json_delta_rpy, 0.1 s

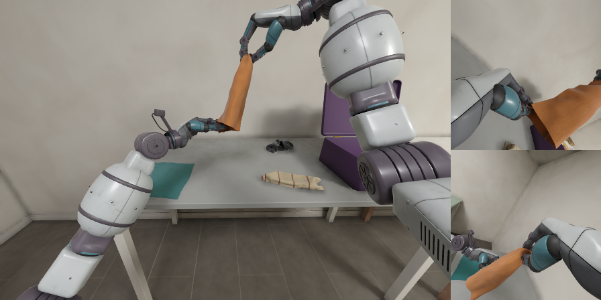R 872 -75 1267, 21 44 -87, 38 78 49, 0, tips 22 53 151, 30 71 154, 6 67 152. L 880 17 1047, 11 -99 -1, -99 -11 -2, 0, tips 20 -49 154, 33 -60 154, 5 -61 155. Base. Head 0 24. Camera 284 0 1214, 91 0 -41, 0 -100 0

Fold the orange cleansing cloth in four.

{"right": {"position": {"x": 0.2, "y": -5.8, "z": -2.8}, "rotation": {"roll": 0.2, "pitch": 0.0, "yaw": -2.4}}, "left": {"position": {"x": 1.0, "y": 5.7, "z": 3.3}, "rotation": {"roll": 3.3, "pitch": -0.1, "yaw": 0.8}}}
